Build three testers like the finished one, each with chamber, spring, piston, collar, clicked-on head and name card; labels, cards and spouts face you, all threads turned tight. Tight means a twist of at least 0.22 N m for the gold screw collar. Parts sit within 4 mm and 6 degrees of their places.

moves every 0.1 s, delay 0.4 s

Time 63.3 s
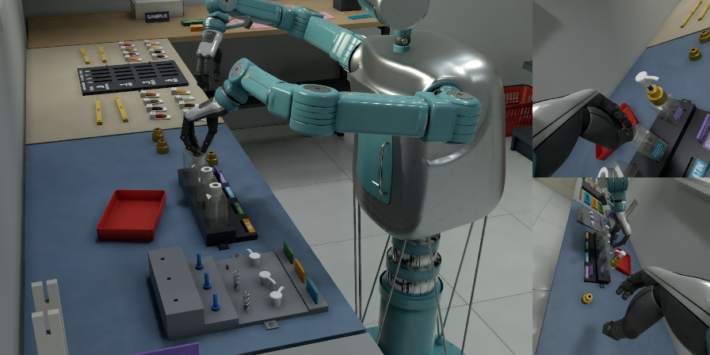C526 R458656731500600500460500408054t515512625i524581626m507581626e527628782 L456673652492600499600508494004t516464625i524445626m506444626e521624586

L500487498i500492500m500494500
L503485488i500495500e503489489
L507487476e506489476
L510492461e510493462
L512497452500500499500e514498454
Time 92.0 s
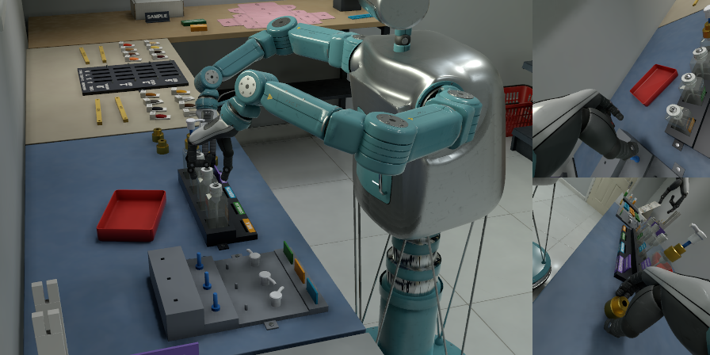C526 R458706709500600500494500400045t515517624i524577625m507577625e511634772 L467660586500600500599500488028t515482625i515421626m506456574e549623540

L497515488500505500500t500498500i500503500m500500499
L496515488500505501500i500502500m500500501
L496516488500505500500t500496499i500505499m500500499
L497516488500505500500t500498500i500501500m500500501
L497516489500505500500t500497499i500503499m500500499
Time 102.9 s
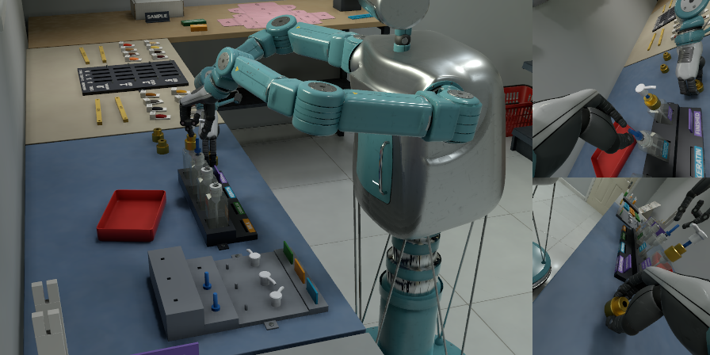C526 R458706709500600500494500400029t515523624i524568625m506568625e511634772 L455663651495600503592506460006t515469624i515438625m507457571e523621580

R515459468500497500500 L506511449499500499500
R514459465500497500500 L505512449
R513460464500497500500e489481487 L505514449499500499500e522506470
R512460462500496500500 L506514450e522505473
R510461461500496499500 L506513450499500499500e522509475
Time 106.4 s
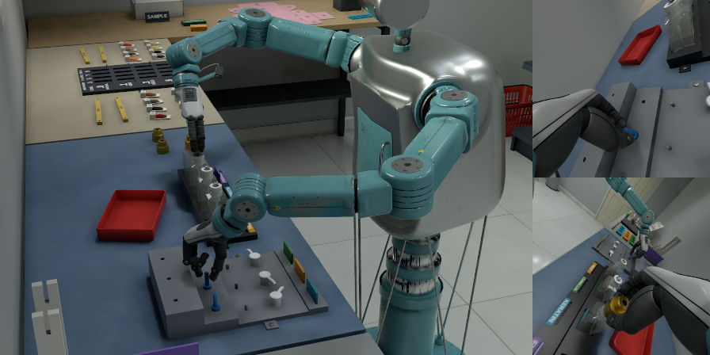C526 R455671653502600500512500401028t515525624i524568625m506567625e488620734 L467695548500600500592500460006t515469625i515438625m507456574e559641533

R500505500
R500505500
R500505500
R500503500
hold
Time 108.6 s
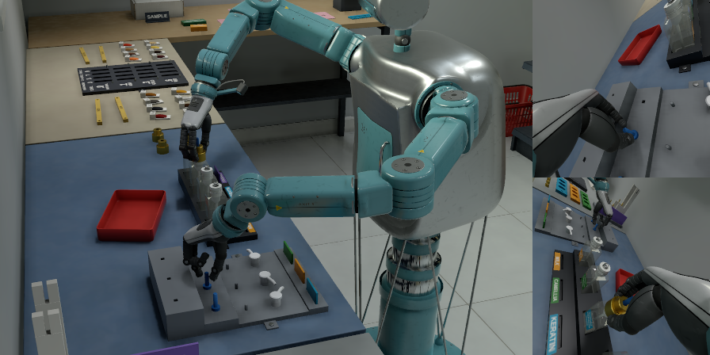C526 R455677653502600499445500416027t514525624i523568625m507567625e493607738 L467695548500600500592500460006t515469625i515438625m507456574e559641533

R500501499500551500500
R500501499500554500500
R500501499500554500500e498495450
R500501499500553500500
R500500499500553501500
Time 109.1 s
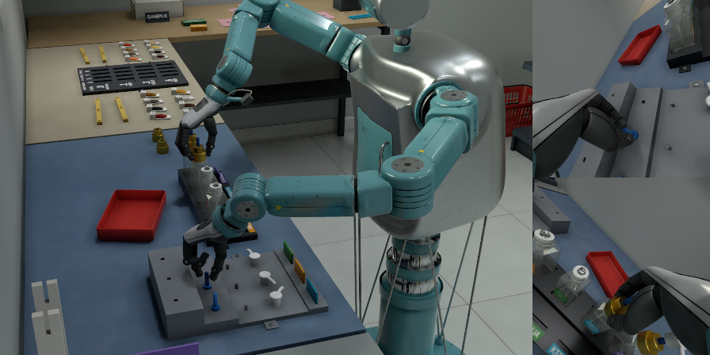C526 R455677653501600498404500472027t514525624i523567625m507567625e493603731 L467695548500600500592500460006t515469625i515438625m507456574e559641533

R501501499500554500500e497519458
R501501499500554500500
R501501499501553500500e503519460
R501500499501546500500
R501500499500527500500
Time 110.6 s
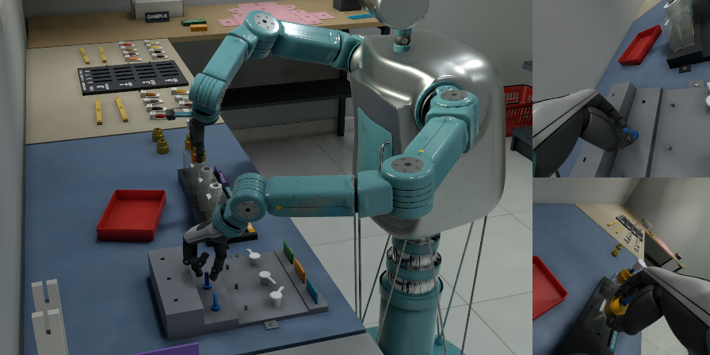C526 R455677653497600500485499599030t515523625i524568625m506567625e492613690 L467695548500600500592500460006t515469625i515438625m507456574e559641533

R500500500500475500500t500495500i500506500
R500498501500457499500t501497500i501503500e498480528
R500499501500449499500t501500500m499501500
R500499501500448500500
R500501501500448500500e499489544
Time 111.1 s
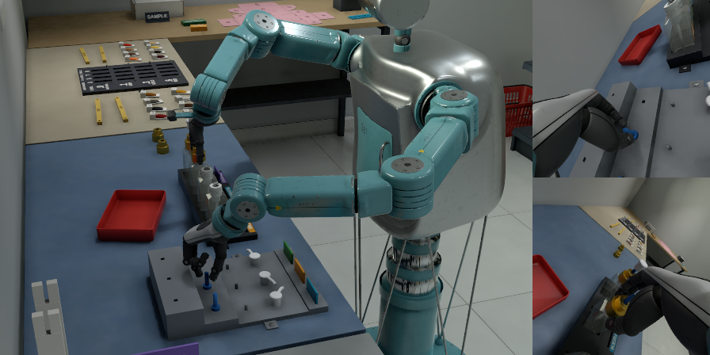C526 R455677652497600500477499597040t514519624i523574626m507573625e492612690 L467695548500600500592500460006t515469625i515438625m507456574e559641533

R500500500500448499500
R500500500500448499500e502496547
R500498500500448499500
R500500501500448500500
R499501501500450500500e504511541
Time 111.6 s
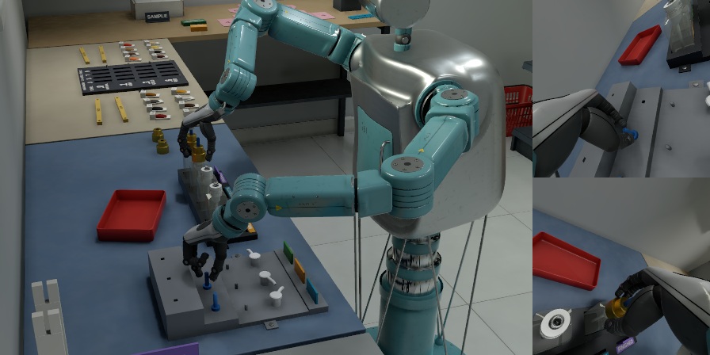C526 R455677653499600499408499539043t515518624i524576626m506576625e491604709 L467696548500600500592500460006t515469625i515438625m507456574e559641533

R499501501500454500500
R499500500500458500500
R499500500500460500500
R499500499500462500500e496524512
R499500499500462500500e492539507
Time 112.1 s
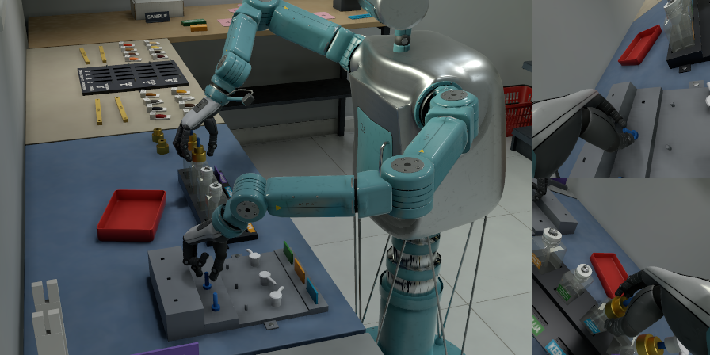C526 R455677653500600499414500449043t515518624i524576626m506576625e492606732 L467695548500600500592500460006t515469625i515438625m507456574e559641533

R499500500500459500500e490547500
R499501501500456500500e489545488
R500501500500453501500
R501500499500450501500
R501499499500459501500
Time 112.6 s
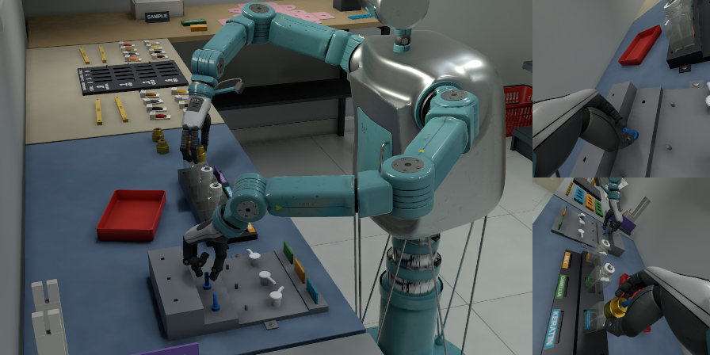C526 R455677653501600500469500405043t515518624i524575626m506576625e491618741 L467695548500600500592500460006t515469625i515438625m507456574e559641533

R500500499500479500500
hold
hold
R500500500500500501500
hold
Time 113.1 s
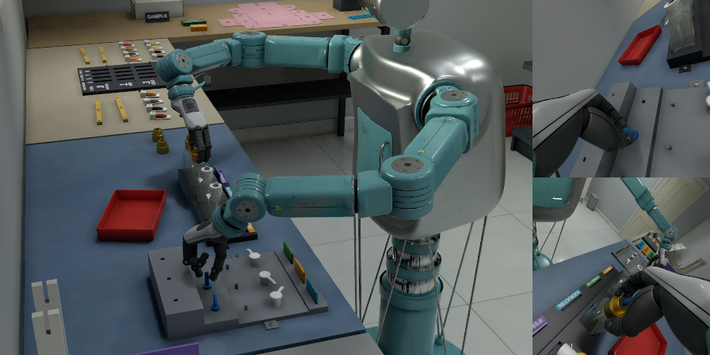C526 R455677653501600500544500410043t515518624i524575626m506576625e486633728 L467695548500600500592500460006t515469625i515438625m507456574e559641533

hold
R500500501t500506500i500494500m500495500
R500500502
Rt500505500i500494500m500495500
Rt500504500i500494500m500495500
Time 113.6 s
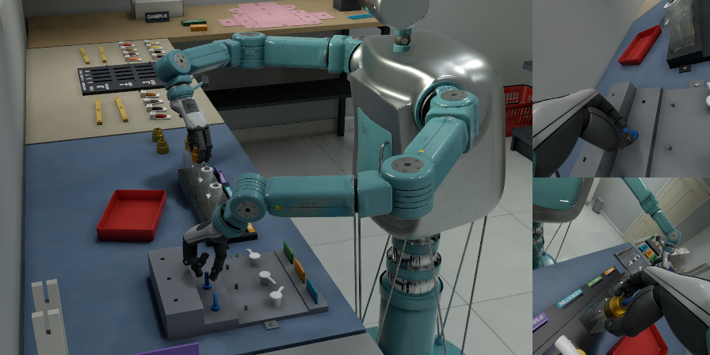C526 R455677652500600500546500411043t515518624i524575626m506576625e486633727 L467695548500600500592500460006t515469625i515438625m507456574e559641533

Rt500499500i500499500m500495500
Rt500499500m500495500
Rt500507499i499495499m500498499
Rt501520495i498489497m500494497
Rt502525493i498487497m500492496
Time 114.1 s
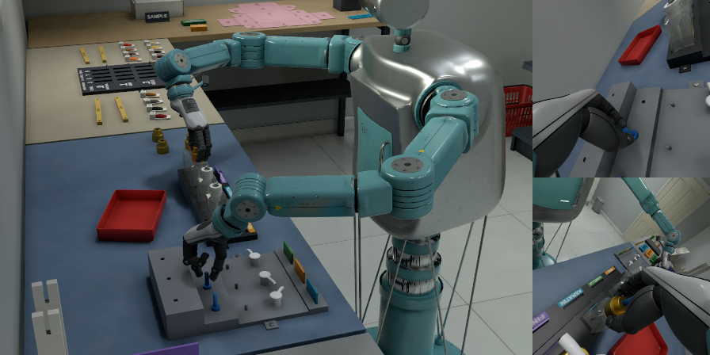C526 R455677653500600500546500411031t515523625i524569626m506569625e486633727 L467695548500600500592500460006t515469625i515438625m507456574e559641533

R500500500500504500500m500491497
R500500500500521500500
R499500501501540500500e508489533
R500500501500548500500t503523493i498486496m500489496
R500500501499547500500t504527491i498484495m499487495
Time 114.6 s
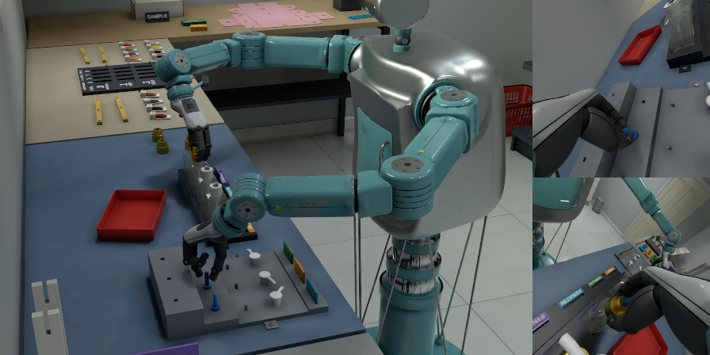C526 R455677653500600500545500411027t515525624i524568626m506567625e486633727 L467695548500600500592500460006t515469625i515438625m507456574e559641533

R500500501499545500500t504530489i497483494m499486494
R500500500500543500500t504531489e505479506
R501500500500543500500
R501500500500545500500
R500501500500548500500
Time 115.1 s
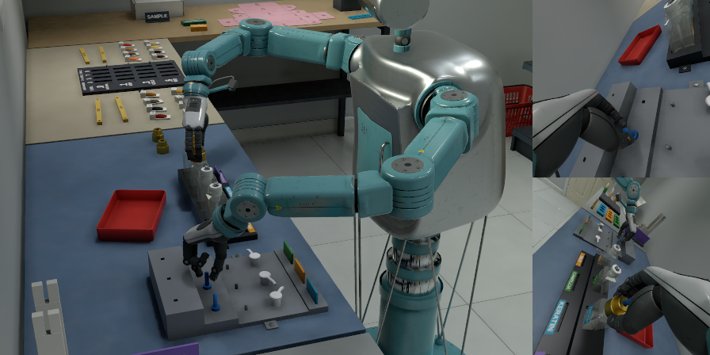C526 R455677653500600500475500403027t514525624i525567626m506567625e489628740 L467695548500600500592500460006t515469625i515438625m507456574e559641533

R499500500500551500500
R500500500500552500500
R500500499500553501500
R500500499500553501500e494496453
R500500499500553500500t506531489m500487495
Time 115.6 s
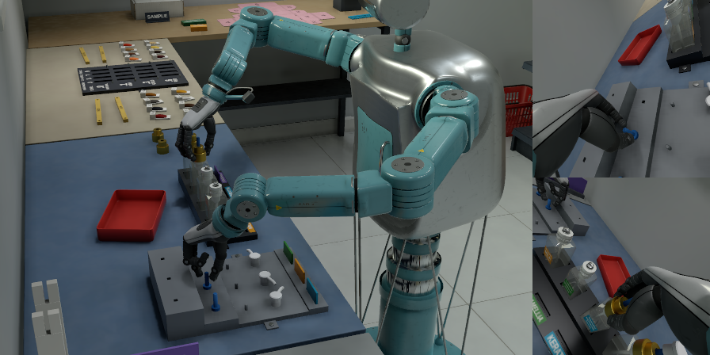C526 R455677653501600501412501452026t514525624i524567625m506567625e490619738 L467695548500600500592500460006t515469625i515438625m507456574e559641533

R500500500500553500500e499501452
R501501500501552500500e504493452
R500500500501552500500e508489452
R500500500501552501500e511491455
R500500500500549501500e509501461
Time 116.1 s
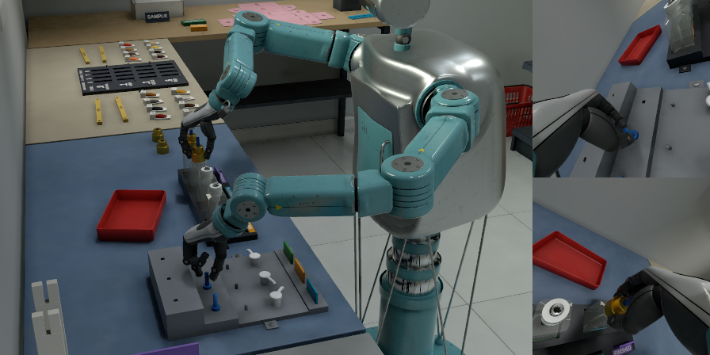C526 R455677653501600499411501545027t514525624i524567625m506567625e486618716 L467695548500600500592500460006t515469625i515438625m507456574e559640533

R500500499500531501500
hold
hold
R499499500500500500500
hold
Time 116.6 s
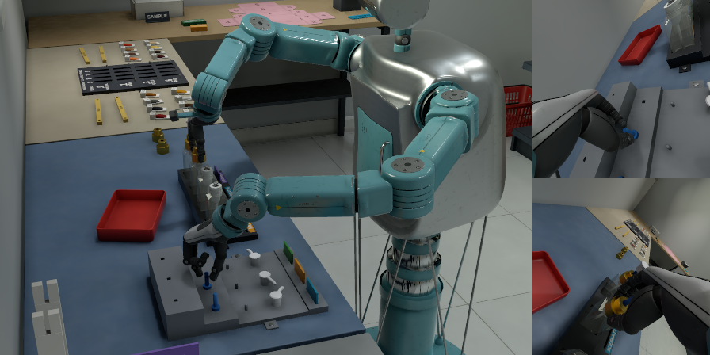C526 R456677653500600500481500598027t515525624i524567625m506567625e490615693 L467695548500600500592500460006t515469625i515438625m507456574e559641533

R500500500
Rt504524493i498487497m500490497
Rt501508498i499496499m500497499
R500501500t500499500i500501500m500501500
Rt500499500
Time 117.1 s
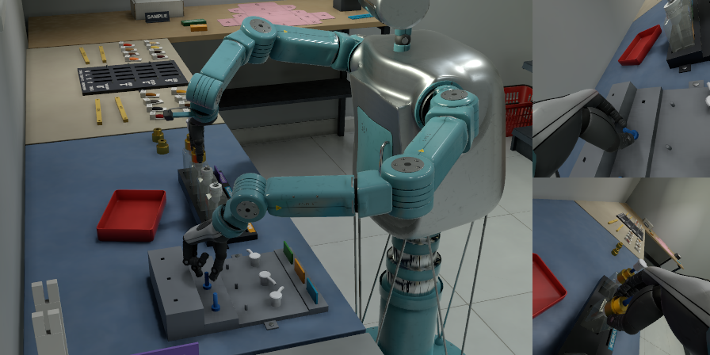C526 R455677653500600500485500599027t515525624i524567625m506567625e490616691 L467695548500600500592500460006t515469625i515438625m507456574e559641533

Rt500499500i500501500m500501500
Rt500498500i500502500m500502500
R499500500500497500500t500495500i500505500m500506500
R499500501500479500500t501494500i500507500m500508500
R500499501500459500500t501496500i500505500m500505500e497482526
R500499501500450500500t500499500i500502500
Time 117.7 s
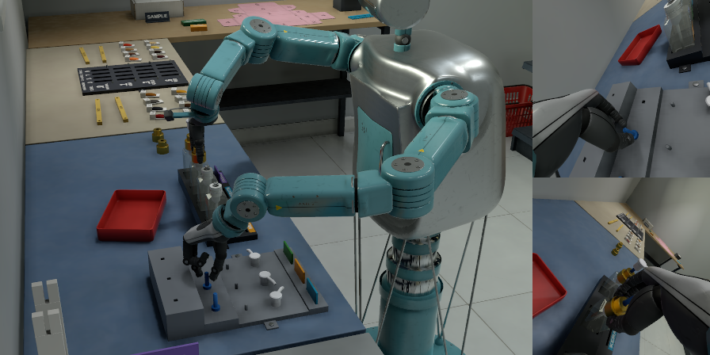C526 R456677653500600500485500599031t514523624i524569626m506569625e490617691 L467695548500600500592500460006t515469625i515438625m507456574e559641533

R500499501500448500500
R500500500500448500500e499487543 L500500500
R500500500500448500500
R500500500500448499500
R500501501500448499500e503503550
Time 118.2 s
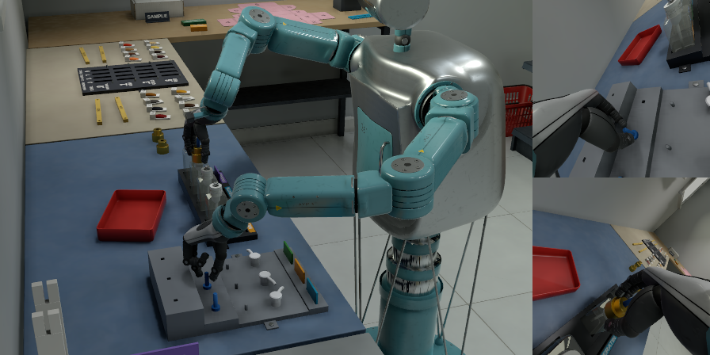C526 R455677653500600500440500580044t515517624i524576626m506576625e489611700 L467695548500600500592500460006t515469625i515438625m507456574e559641533

R500500501499448499500
R500500500500449499500e506509543
R499499500500452500500
R499500500499455500500
R499500500499457499500e502512518
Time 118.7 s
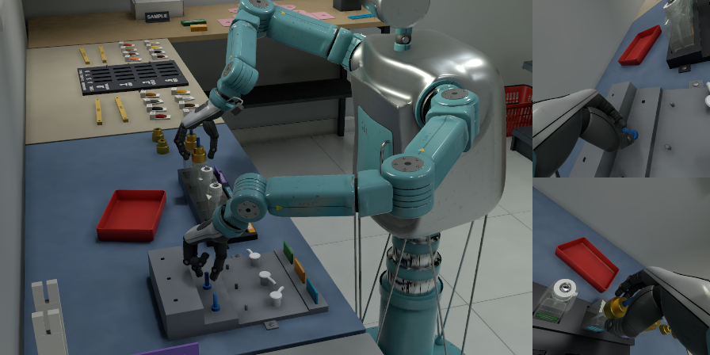C526 R455677653500600501400500496043t515518624i524576626m506576625e489608724 L467695548500600500592500460006t515469625i515438625m507456574e559641533

R498500500500459500500
R499500499500461500500e495527503
R500501499500459500500e492543499
R499501501500455500500e490542488
R499500501500452500500
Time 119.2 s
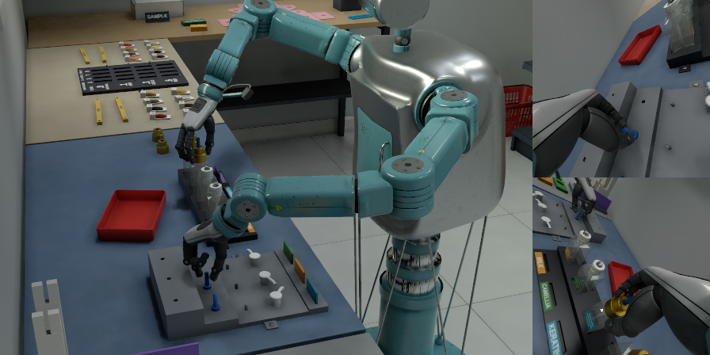C526 R455677653501600500438501421043t515518624i524576626m506576625e492614740 L467695548500600500592500460006t515469625i515438625m507456574e559641533

R501500499500450500500
R501500498499461500500
R500500499499481500500
R500500501500495501500
hold
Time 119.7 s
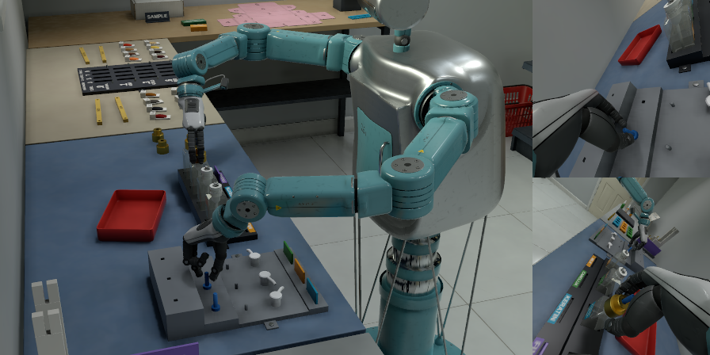C526 R455677653500600501512501401043t515518624i524576626m506576625e488631736 L467695548500600500592500460006t515469625i515438625m507456574e559641533

R500500500t500501500i500498500
Rt500506500i500494500m501495500
Ri500494500
R500501500t500505500i500493500m500495500
Rt500504500i500493500m500495500
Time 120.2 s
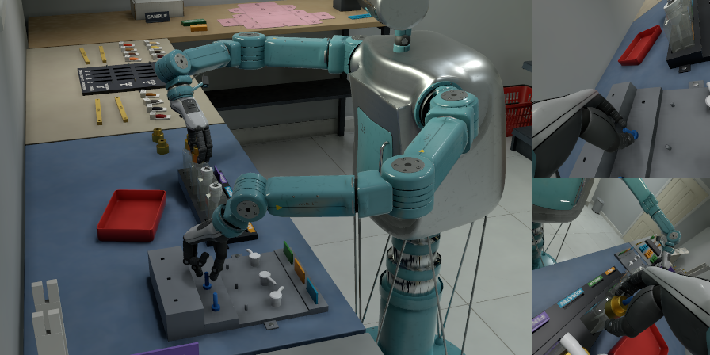C526 R455677653500600499546500411043t515518624i524576626m506576625e486633727 L467695548500600500592500460006t515469625i515438625m507456574e559641533

Rt500499500i499498499m500495500
Rm500495500
Rt500502500i499497500m499500500
Rt501515497i499491499m500496498
Rt502524494i499487497m500492497
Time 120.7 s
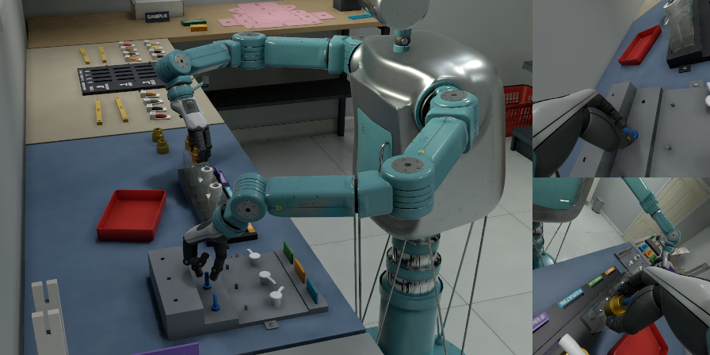C526 R455677653500600500545500411031t515523625i525569626m506570625e486633727 L467695548500600500592500460006t515469625i515438625m507456574e559641533

Rt502524493i499487496m500491496
R500500500500513500500i498486496m499490497
R500500500501534500500e508492531
R500500501500546500500t504524493i498485496m499490496
R500500501500548500500t505527491i498484495m500488495
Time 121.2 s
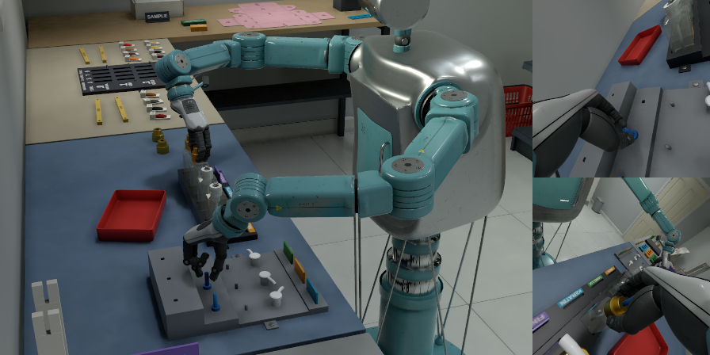C526 R455677653500600500545500411028t514524624i524568626m507567625e486633727 L467695548500600500592500460006t515469625i515438625m507456574e559641533

R500501501499546500500t505531489i497482494m500486494e509481522
R501501501499544500500
R501500501500543500500
R501501500500545500500t506531489e498496493
R500501500500548500500
